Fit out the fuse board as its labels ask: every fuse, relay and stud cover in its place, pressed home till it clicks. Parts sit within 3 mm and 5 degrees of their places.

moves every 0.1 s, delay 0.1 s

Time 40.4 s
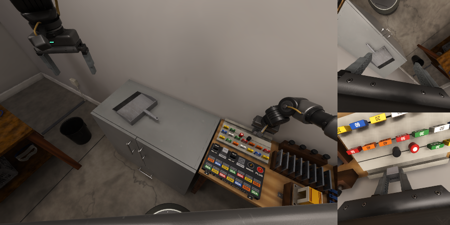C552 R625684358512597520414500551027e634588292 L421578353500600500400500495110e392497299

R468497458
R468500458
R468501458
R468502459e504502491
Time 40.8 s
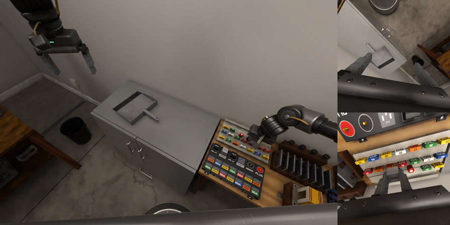C552 R613682341512597520414500551027e640588284 L421578353500600500400500495110e392497299

R469503459
R473509465
R478515472
R487517483
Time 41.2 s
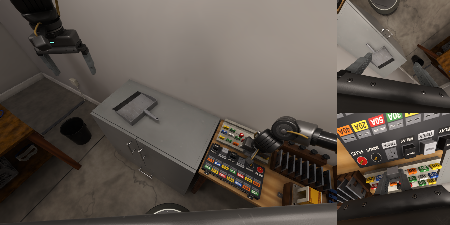C552 R601684326511597520414500551027e640590281 L421578353500600500400500495110e392497299

R494516493
R499510498
R500504500
hold
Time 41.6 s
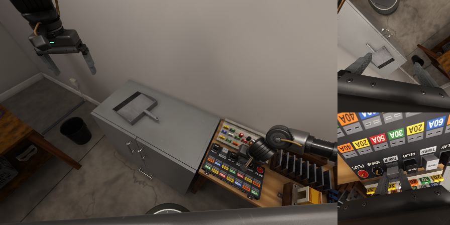C552 R597690321511597519414500551027e639594280 L421578353500600500400500495110e392497299

hold
hold
R500502500
R500504500
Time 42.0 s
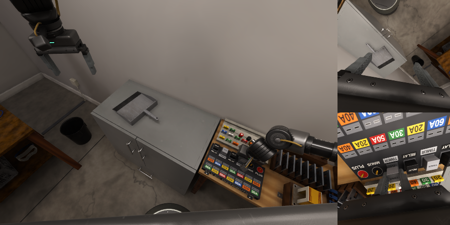C552 R597690321511597519414500551027e639594280 L421578353500600500400500495110e392497299

R500506500
R500506500
R500509500
R500513500
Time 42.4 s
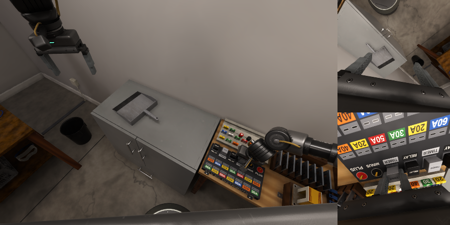C552 R598692322511597519414500551027e638595280 L421578353500600500400500495110e392497299

R500517500
R500520500
R500519500
R500514500
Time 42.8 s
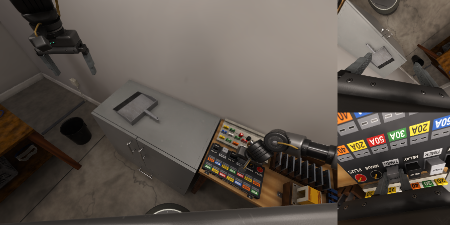C552 R599694323512597520414500551027e639597280 L421578354500600500400500495110e393497300

R500507500
R500499500
R500498500
R500497500
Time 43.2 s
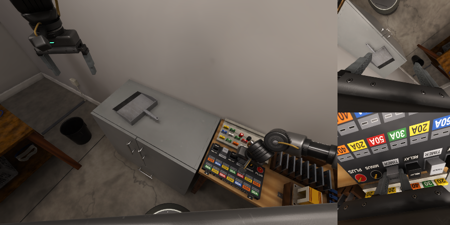C552 R597694321512597519414500551027e638596279 L421578353500600500400500495110e392497299

hold
hold
hold
R500497500500499500510
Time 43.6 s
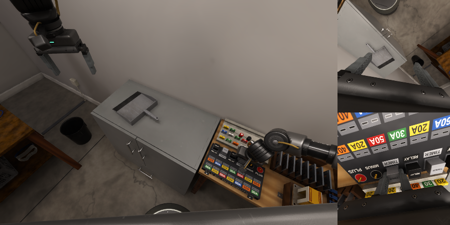C552 R598694321511598519414500551027e638596279 L421578353500600500400500495110e392497299

R500497500500499500508
hold
hold
R499496499500500500500
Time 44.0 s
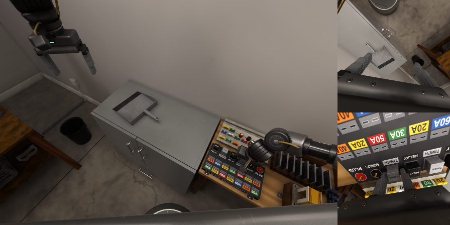C552 R598693322511597519414500551035e638596279 L421578353500600500400500495110e392497299

R500489500
R504484507499500501500
R511484518497500502500
R518489529494500503500
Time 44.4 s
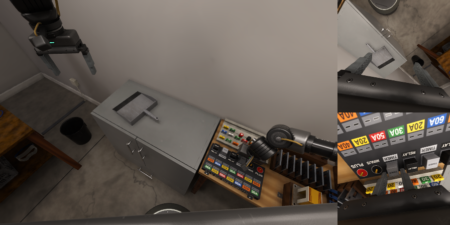C552 R598689323510598519414500551035e639594279 L421578353500600500400500495110e392497299

R523495537492500504500e494489521
R525499541490500506500
R527500543490500506500
R524500541491500505500
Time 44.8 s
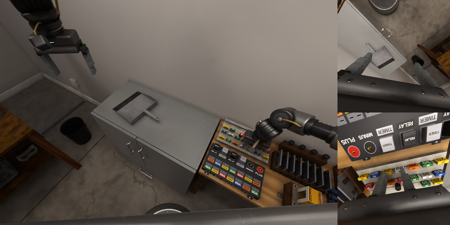C552 R608687338504600507414500551035e637590287 L421578353500600500400500495110e392497299

R522501537494500503500
R518503529
R513506519
R508506511
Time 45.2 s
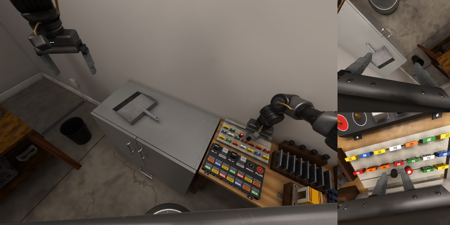C552 R616688351499600500414500550035e628590298 L421578353500600500400500495110e392497299

hold
hold
hold
R501507500
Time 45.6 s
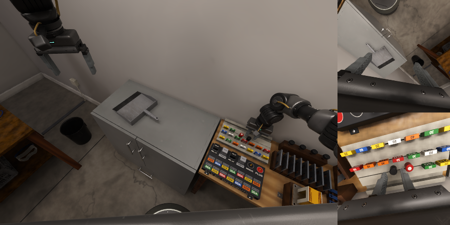C552 R617689353500600500414500550035e625591301 L421578353500600500400500495110e392497299

R501514500
R500517500
R500515500
hold
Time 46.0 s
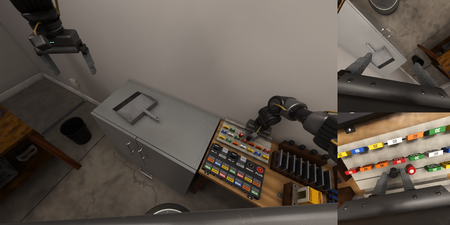C552 R617694353500600500414500551035e623593301 L421578353500600500400500495110e392497299

R500503499
hold
R500500500500500500465
R500500500
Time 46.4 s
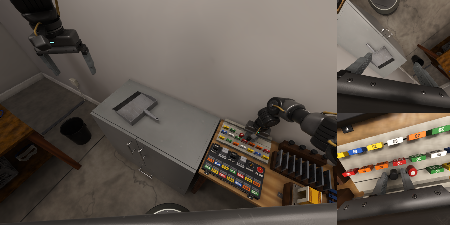C552 R617695353500600500414500551035e622594302 L421578353500600500400500495110e392497299

hold
hold
hold
hold
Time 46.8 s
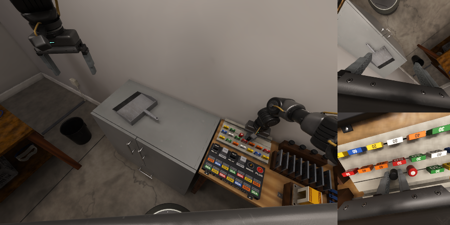C552 R617695353500600500414500550021e622594302 L421578353500600500400500495110e392497299

R500495500
R500487500
R498479493
R495474481
R492478466
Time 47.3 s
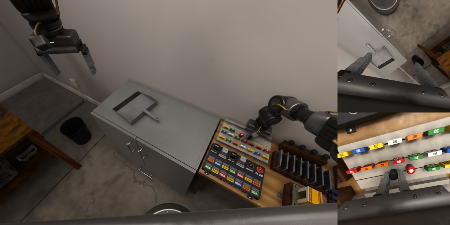C552 R617691352500600500414500551021e625592300 L421578353500600500400500495110e392497299

R489487454
R487495446e528493466
R485499444e524493468
R485502446
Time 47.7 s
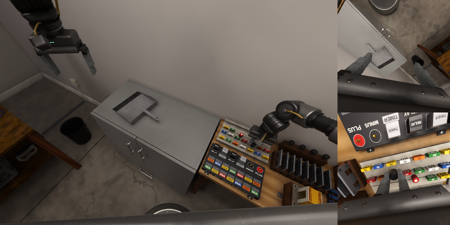C552 R613685336501600501414500550021e637589288 L421578353500600500400500495110e392497299

R487505452
R491508465
R495511479
R497510490
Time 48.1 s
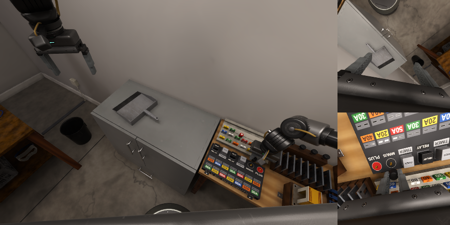C552 R608687318500600500414500551021e643587278 L421578353500600500400500495110e392497299

R499506497
hold
hold
hold
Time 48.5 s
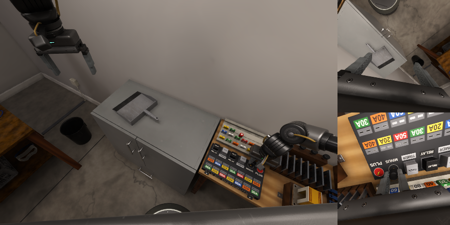C552 R608689315500600500414500550021e643589276 L421578353500600500400500495110e392497299

R500502499
R500504499
R500506499
R499507500
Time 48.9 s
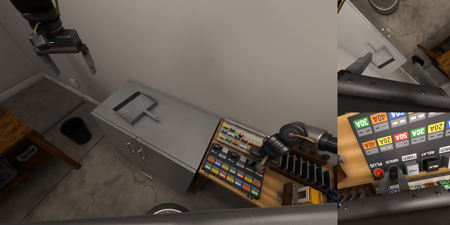C552 R608690315500600500414500550021e643589276 L421578353500600500400500495110e392497299

R499510500
R500513500
R500514500
R500513499
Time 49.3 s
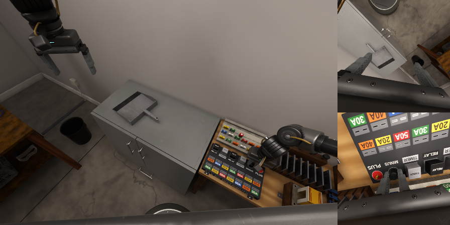C552 R608694315500600500414500550021e642591277 L421578353500600500400500495110e392497299

R500514499
R500512499
R500506499
R500499499499500501500
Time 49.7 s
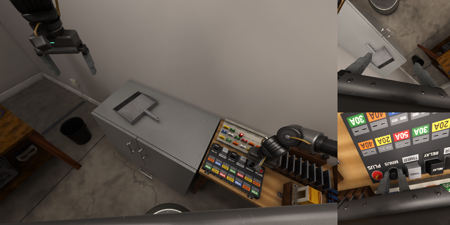C552 R608694316501600501414500551021e643592277 L421578354500600500400500495110e393497300

R500498499
hold
hold
hold
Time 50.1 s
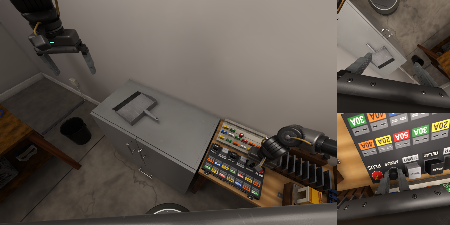C552 R607694315500600500414500551021e642591276 L421578353500600500400500495110e392497299

hold
R500497500500500500510
R500497500500500500509
hold
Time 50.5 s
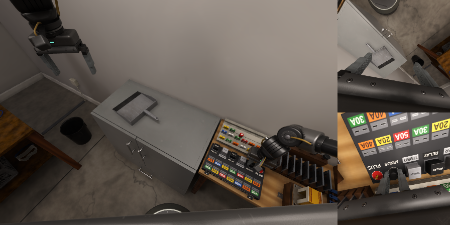C552 R607694314500600500414500551021e642591276 L421578353500600500400500495110e392497298

R499498499
R499496499
R500489500
R501482505
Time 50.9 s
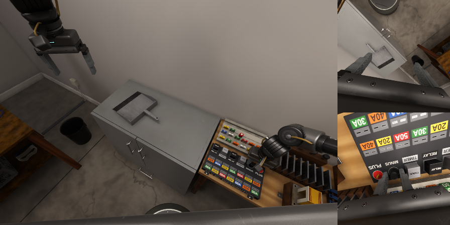C552 R608692315500600500414500551030e643591276 L421578353500600500400500495110e392497299

R500478512
R499482524500500500503
R499490538e487500525
R499498548e480504532
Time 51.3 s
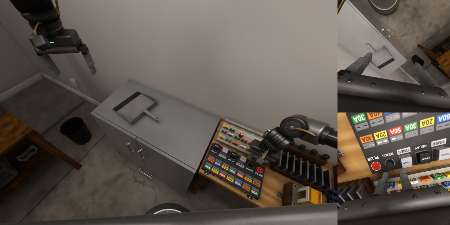C552 R608685322500600501414500551031e643588279 L421578353500600500400500495110e392497299

R500500553
R500501553
R500500552500500500500
R500501548
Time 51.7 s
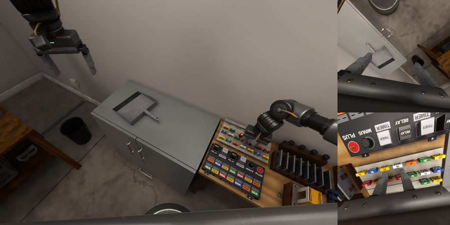C552 R607685342500600500414500551033e634590291 L421579353500600500400500495110e392497299

R500504543
R500508533
R501510521
R501509510
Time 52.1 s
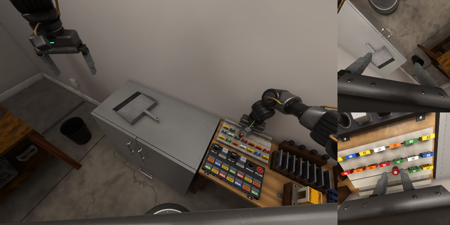C552 R608687357499600500414500551033e622591304 L421579353500600500400500495110e392497299

hold
hold
hold
hold
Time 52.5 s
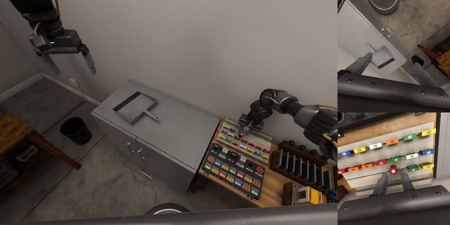C552 R608689359500600500414500551033e618592306 L421578353500600500400500495110e392497299

R500508499
R500515499
R500517498
R500514500
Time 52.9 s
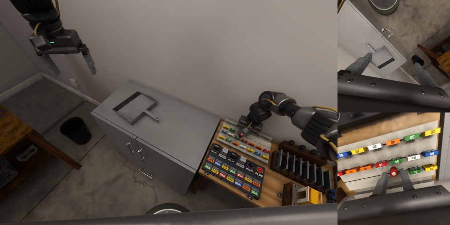C552 R608693359500600500414500551033e617594306 L421579353500600500400500495110e392497299

R500509500
hold
hold
R500500499500500500467
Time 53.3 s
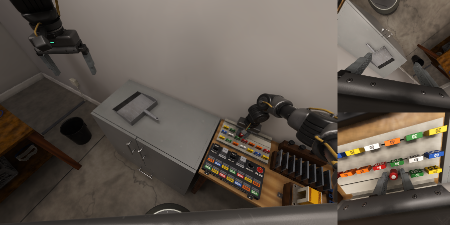C552 R608696359500600500414500551033e615596307 L421578353500600500400500495110e392497299

hold
hold
hold
R500498500
R500491500
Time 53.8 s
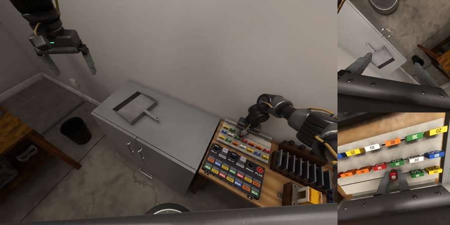C552 R608696359500600500414500551021e615596307 L421578353500600500400500495110e392497299

R501482498
R503476486
R506476472e536486477
R508483458
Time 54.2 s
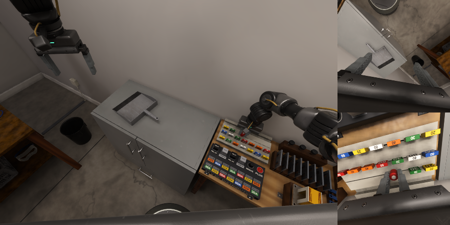C552 R608690357500600500414500551021e620593304 L421579353500600500400500495110e392497299

R510491449
R511497444
R511499443
R510501444
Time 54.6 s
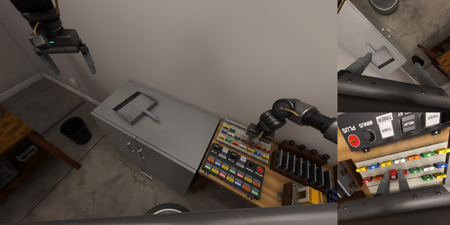C552 R612685339500600500414500551021e635589290 L421578353500600500400500495110e392497299

R510501446
R509503450
R508506458
R506509472
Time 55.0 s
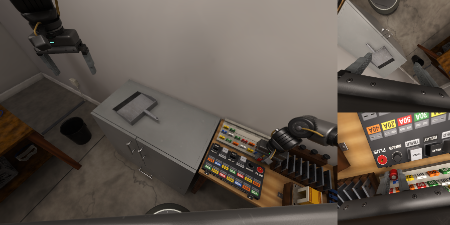C552 R616685317500600500414500551021e646585274 L421578353500600500400500495110e392497299

R503511484
R501508494
hold
hold
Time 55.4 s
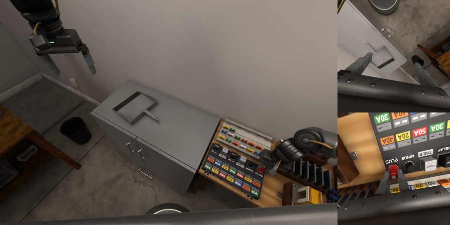C552 R617689309500600500414500551021e648584269 L421578353500600500400500495110e392497299

hold
R500502500
R499505500
R499506499
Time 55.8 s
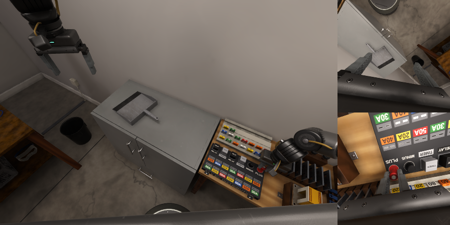C552 R618689309500600500414500551021e648584269 L421578353500600500400500495110e392497299

R500507500
R500510500e497503504
R500513500
R500514500
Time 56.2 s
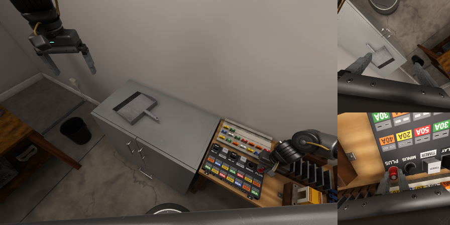C552 R617693309500600500414500551021e647586270 L421578353500600500400500495110e392497299

R500513499
R500513499
R500512499
R500506499
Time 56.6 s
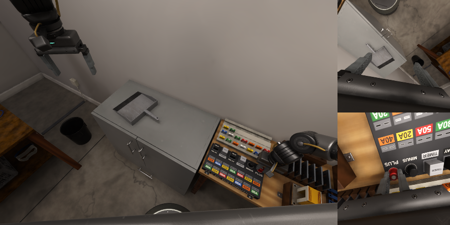C552 R619694310501600501414500551021e648587271 L421579354500600500400500495110e393497300

R500499499
R500497499
hold
hold
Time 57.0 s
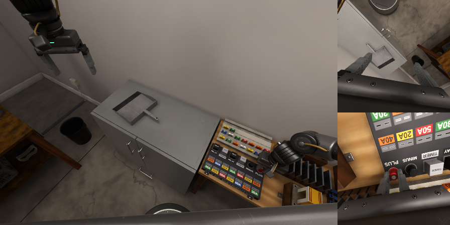C552 R617694308500600500414500551021e646586270 L421578353500600500400500495110e391497298

hold
hold
R500497500500500500510
hold
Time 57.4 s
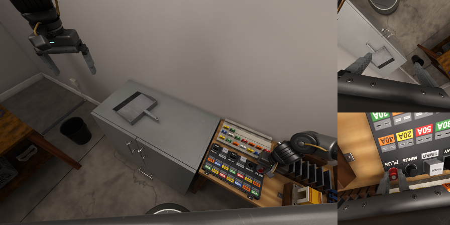C552 R617694309500600500414500551021e647586270 L421578353500600500400500495110e392497299

hold
R499499499
R499496500
R500488500
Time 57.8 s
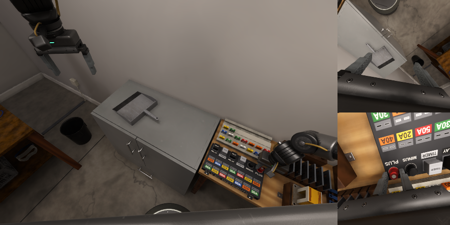C552 R618693309500600500414500551031e647586270 L421578353500600500400500495110e392497299

R499480503500499500500
R496478506499497500500
R493483510500492500489
R492491512500486500500
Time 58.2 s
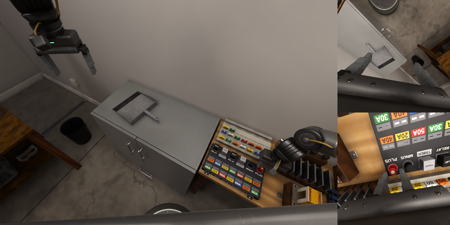C552 R617687310500600500413500549031e648583270 L421578353500600500400500495110e392497299

R492498513500482500500
R492500513499481500500
R493500512500480500500
R493500511500480500500
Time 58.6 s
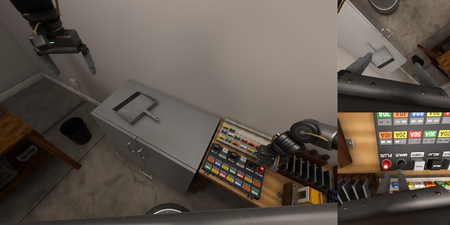C552 R614685315500600500404500529020e646584274 L421578353500600500400500495110e392497299

R492500511500481500500
R492500512500481500500
R493500512500480500500
R493500512500480500500
